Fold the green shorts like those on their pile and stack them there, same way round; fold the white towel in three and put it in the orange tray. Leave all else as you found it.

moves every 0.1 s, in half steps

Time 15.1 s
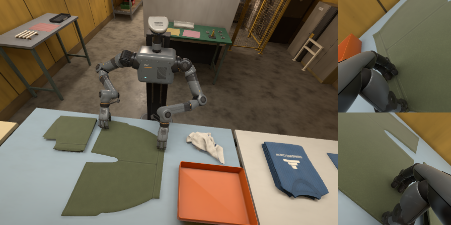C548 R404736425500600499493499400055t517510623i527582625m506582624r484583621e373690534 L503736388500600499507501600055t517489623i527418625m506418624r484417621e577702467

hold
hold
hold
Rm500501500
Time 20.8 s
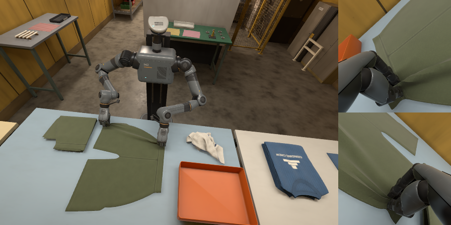C548 R405735424500600500493500400002t516534624i524552625m506554625r487548621e373690532 L503736387500600499507501600001t518466624i524449625m506449625r487452621e576701466

R497508491 L501510491
R497508491 L503510492
R497506493 L503508492
R497508493 L503508492
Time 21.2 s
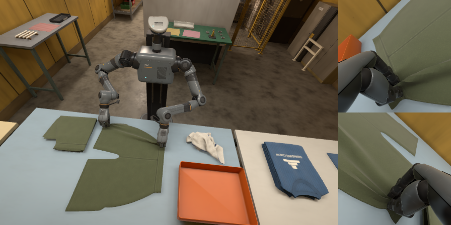C548 R405735422500600500493500400002t516534624i524552625m506554625r487548621e373691530 L503736386500600499507501600001t518466624i524449625m506449625r487452621e575701466

R497508491 L501510491
L501510491
R497508493 L501508491
R498508492 L503508492
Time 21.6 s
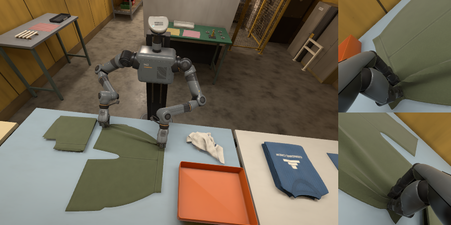C548 R404735421500600500493500400002t516534624i524552625m506554625r487548621e373691529 L503736385500600500507500600001t518466624i524449625m506449625r487452621e575701465

R498508492 L501508491
R497508493 L501508491
R497508493 L501510491
R497508493 L501508491
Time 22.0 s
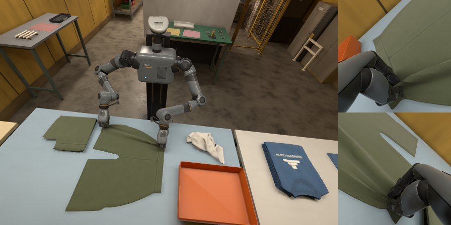C548 R404735420500600500493500400002t516534624i524552625m506554625r487548621e373691528 L503736383500600499507501600001t518466624i524449625m506449625r487452621e574701465

R497508493
hold
L502510497
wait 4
L502508497
hold
hold
R497500498 L502504497
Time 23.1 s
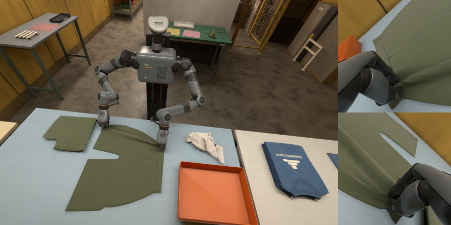C548 R404735420500600500493500400002t516534624i524552625m506554625r487548621e373692528 L503736383500600499507501600001t518466624i524449625m506449625r487452621e574701464

R498488496 L502500497503500499500
R497474493502500501500 L502492494
R498458492 L502482494m500513493
R499450490503500499500 L499476494503500499500
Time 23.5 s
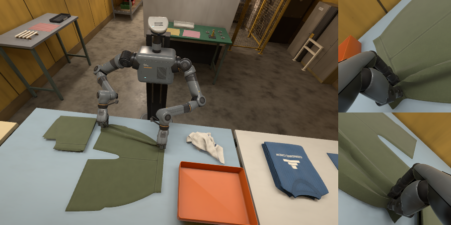C548 R404730418500600501493501400002t516534624i524552625m506554625r487548621e371690526 L503734382500600501507499600001t518466624i524449625m506449625r487452621e574700463

R501444488503500499500 L500472493
R498444484503500499500 L499472490503500499500
R500444483 L499474490503500499500
R499446480504500501500 L499476490504500501500
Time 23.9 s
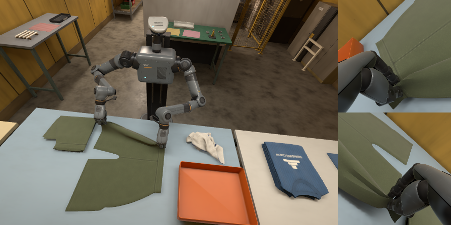C548 R404718415500600502493502400002t516534624i524552625m506554625r487548621e369687519 L503728380500600503507497600001t518466624i524449625m506449625r487452621e573698460

R498448477 L501476488
R497446472 L499474487
R498448470503498499500 L500474486503500499500
R498450467 L500476486
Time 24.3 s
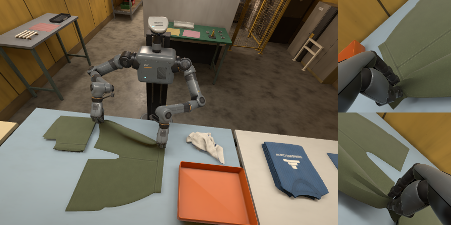C548 R404707410500600505493505400002t516534624i524552625m506554625r487548621e367683509 L503723378500600505507495600001t518466624i524449625m506449625r487452621e571695457

R497452464503500499500 L500478483503500499500
R497454462 L500480483
R497458462502500501500 L498480482503500499500
R498460460503500499500 L498482482
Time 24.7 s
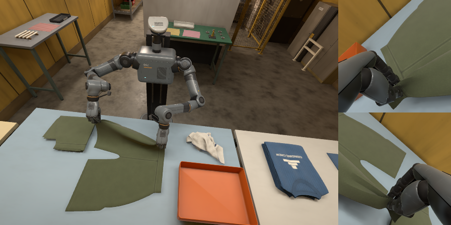C548 R403697401500600507493507400002t516534624i524552625m506554625r487548621e367679498 L502718374501600507507493600001t518466624i524449625m506449625r487452621e569693453

R497460457 L499482480502500501500
R498462453503500499500 L500482478503500499500
R497466450 L498482477
R496470449 L500486476502500501500
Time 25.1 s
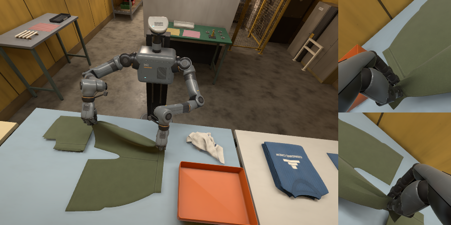C548 R403689391500600509493509401002t516534624i524552625m506554625r487548621e369675486 L502714369501600509507491599001t518466624i524449625m506449625r487452621e566689450

R496474449502500501500 L500488476502500501500
R497478447 L498490477503500499500
R497484447 L498492474503500499500
R496488445501500498500 L498494474
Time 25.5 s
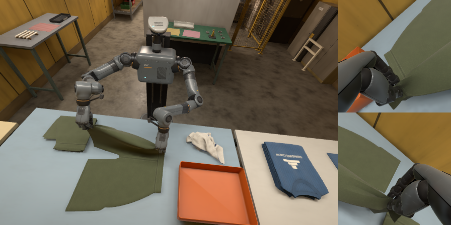C548 R402685380500599511493511401002t516534624i524552625m506554625r487548621e373672475 L502712363501599511506489599001t518466624i524449625m506449625r487452621e562686446

R496488445503500499500 L498496474503500499500
R496490445 L498496474
R496492445500500500500 L499496473502500501500
R496494449500500500500 L500496476
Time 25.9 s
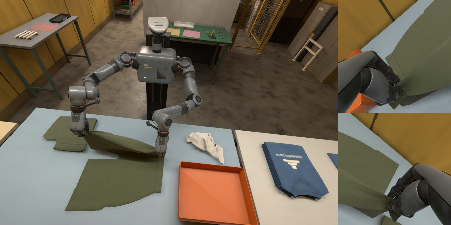C548 R401683367501599513493513401002t516534624i524552625m506554625r487547621e380668464 L501711358501599513506487599001t518466624i524449625m506449625r487452621e558683443

R497494455502500501500 L499498480503500499500
R499496466 L498498484
R498498477 L499500490
R498498489 L501498496
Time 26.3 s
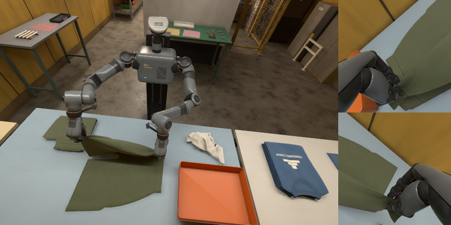C548 R400682359501599514493514401002t516534624i524552625m506554625r487547621e385665458 L501711354501599514506486599001t518466624i524449625m506449625r487452621e556681442

hold
hold
hold
hold
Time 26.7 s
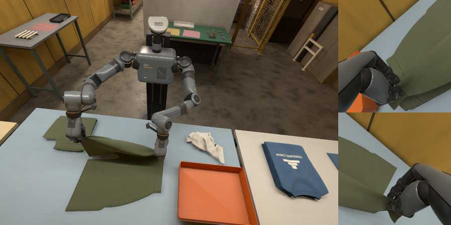C548 R400682359500599513493513401002t516534624i524552625m506554625r487547621e385665458 L501711354501599514506486599001t518466624i524449625m506449625r487452621e556680442

hold
hold
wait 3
R500500493 L499500497
R498500484498500499500 L499500494
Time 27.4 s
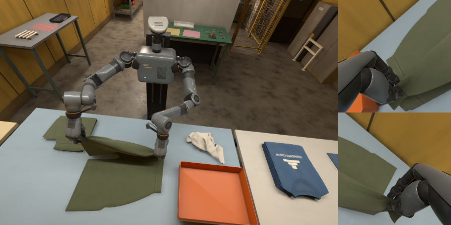C548 R400682358501599513493513401002t516534624i524552625m506554625r487547621e385665457 L501711353501599514506486599001t518466624i524449625m506449625r487452621e555680441

R500500476496498499500 L498500489
R499502466494498501500 L498500484497502501500
R498506460494500501500 L498500482
R499506456493500500500 L499500480
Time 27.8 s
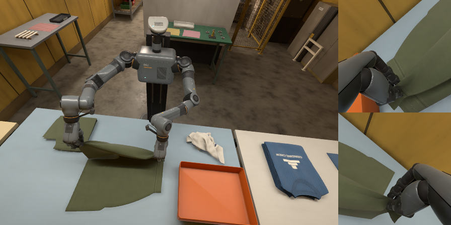C548 R400683350501600510494510401002t516534624i524552625m506554625r487547621e389663454 L500711350501599513507487599001t518466624i524449625m506449625r487452621e553679440

R497508455493500500500 L497502479497500501500
R497512455493500500500 L499504480
R499516456492500502500 L499506480
R499516458492500502500 L499508480498500499500
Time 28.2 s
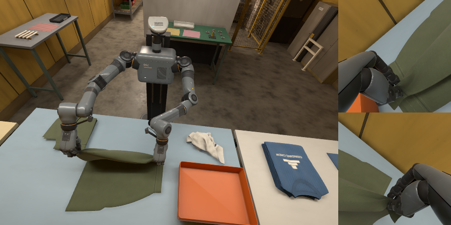C548 R399686340500600505494505400002t516534624i524552625m506554625r487547621e396661448 L500713345501599512507488599001t518466624i524449625m506449625r487452621e550677439

R497518464493500500500 L500510483497500501500
R497518469493500500500 L499508487497500501500
R497516476494500501500 L499506490
R498510484 L500504493
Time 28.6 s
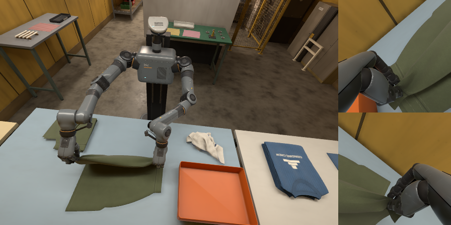C548 R399690333500600501493501400002t516534624i524552625m506554625r487547621e402660445 L500714342501599510507489599001t518466624i524449625m506449625r487452621e547676438

R500504493497500501500 L501504496
hold
hold
hold
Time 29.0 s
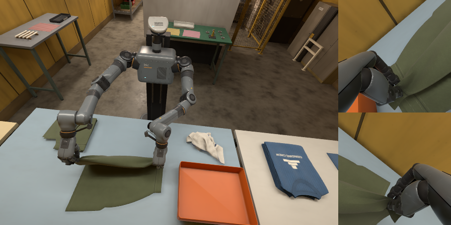C548 R399691333500600500493500400002t516534624i524552625m506554625r487547621e403659444 L500715341501599510507490599001t518466624i524449625m506449625r487452621e547675438

hold
L501500503
R501500503 B501500500
R499498504 L501498506 B502500500
R500498507 L500498507 B503500500
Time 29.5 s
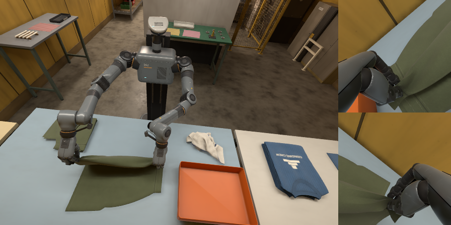C548 R399690333500600500493500400002t516534624i524552625m506554625r487547621e403660444 L500715342501599510507490599001t518466624i524449625m506449625r487452621e547676438

R500500507 L502500508 B504500500
R501502510 L503500509e515502503 B505500500
R499500512 L502500511 B506500500
R500498514 L501500513 B507500500
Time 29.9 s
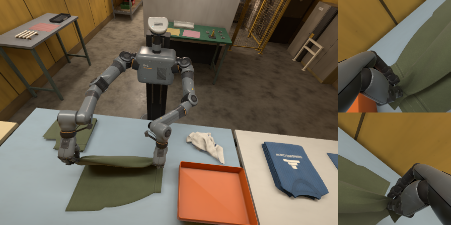C548 R399691333500600500493500400002t516534624i524552625m506554625r487547621e400662444 L500715342501599510507490599001t518466624i524449625m506449625r487452621e550677437

R500498514 L500500514 B507500500
R502500516 L502500516 B508500500
R499500519 L502498518 B509500500
R499498519 L501498520 B510500500
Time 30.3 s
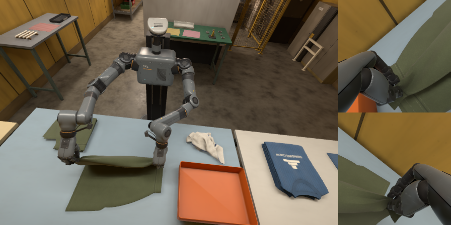C548 R399691333500600500493500400002t516535624i524552625m506554625r487547621e396665443 L500715342501599510507490599001t518466624i524449625m506449625r487452621e552679434

R501500520e476506518 L501500520 B510500500
R502498523 L502500523 B511500500
R500500524 L502500526 B512500500
R500500524 L500500524 B512500500
